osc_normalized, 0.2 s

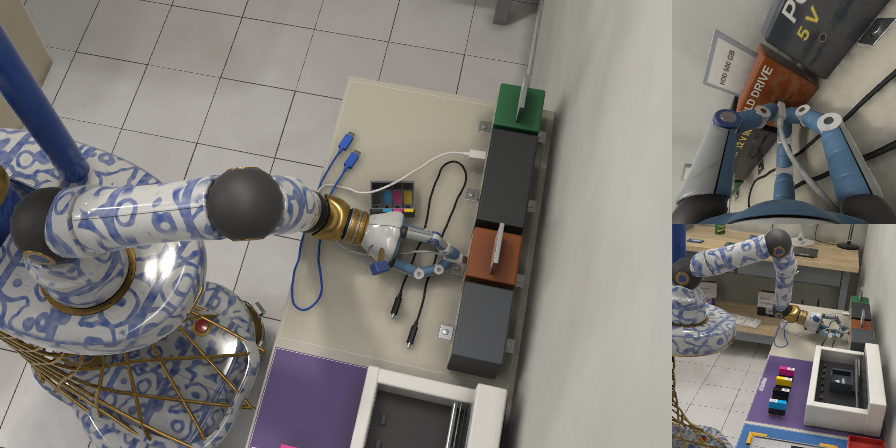R 589 272 40, 96 16 -23, -22 -6 -97, 3, tips 0 -15 145, 5 4 143, -5 4 143. Base. Camera 679 -269 1303, -21 37 -90, 91 41 -4

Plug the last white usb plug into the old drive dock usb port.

[0.015, 0.006, -0.002, 0.000, 0.000, 0.000, 0.75, 0.000, 0.000, 0.000, 0.000, 0.000, 0.000, 0.000, 0.000, 0.000, 0.000, 0.000, 0.000]
